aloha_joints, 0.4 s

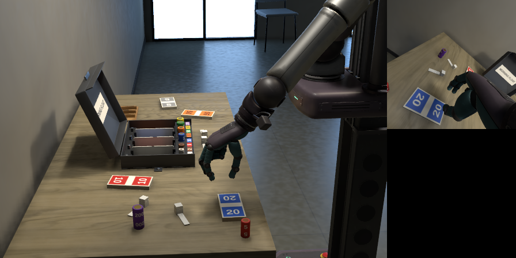R joints -91 53 -45 105 2 15 65, 407 370 88, 1 -1 -100, 100 -2 1, 35, tips 15 22 124, 24 72 126, 6 72 126, -10 41 66, -21 39 60. Torso joints 757. Base. Camera 529 1523 671, -4 -93 -37, -100 5 -1
[-1.592, 0.932, -0.783, 1.829, 0.029, 0.264, 1.135, 0.37, 0.015, 0.022, 0.124, 0.024, 0.072, 0.126, 0.006, 0.072, 0.126, -0.010, 0.041, 0.066, -0.021, 0.039, 0.060, 0.757, 0.000, 0.000, 0.000]

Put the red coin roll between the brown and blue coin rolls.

[-1.664, 1.088, -0.768, 1.456, 0.077, 0.552, 1.256, 0.36, 0.015, 0.022, 0.124, 0.024, 0.071, 0.126, 0.006, 0.072, 0.126, -0.010, 0.041, 0.066, -0.021, 0.039, 0.060, 0.757, 0.000, 0.000, 0.000]
